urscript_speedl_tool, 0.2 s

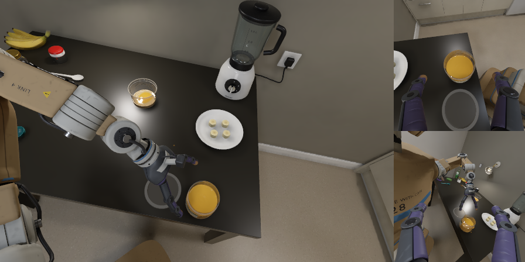R 150 315 -123, -72 19 66, 59 -33 74, 126, tips 0 -74 146, 0 74 147. L 33 506 165, 63 76 -17, -26 0 -96, 126, tips 0 74 146, 0 -74 147. Camera 636, 10 82 56, 99 -12 0

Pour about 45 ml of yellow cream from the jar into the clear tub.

speedl(in_tool([0.000, 0.000, 0.000, 0.00, 0.00, 0.00]), a=5) # right
rq_move(0) # right
set_thumb([0.000, 0.000, 0.000]) # right
set_index([0.000, 0.000, 0.000]) # right
speedl(in_tool([0.028, 0.000, -0.069, 0.00, 0.00, 0.00]), a=5) # left
rq_move(0) # left
set_thumb([0.000, 0.000, 0.000]) # left
set_index([0.000, 0.000, 0.000]) # left
